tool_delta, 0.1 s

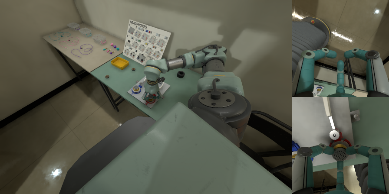R 35 545 373, 0 100 -1, 13 -1 -99, 33, tips 0 -25 131, 21 11 131, -22 12 132. L -469 382 -96, 0 100 0, -96 0 -28, 22, tips 0 19 133, 17 -10 132, -17 -9 133. Base. Head -41 55. Camera 582, 0 82 57, 100 0 0

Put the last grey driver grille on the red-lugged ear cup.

R500500500500500500485t500505498i494497498m505495498 L500500500500500500501t500499500i500500500m500500500 E501500
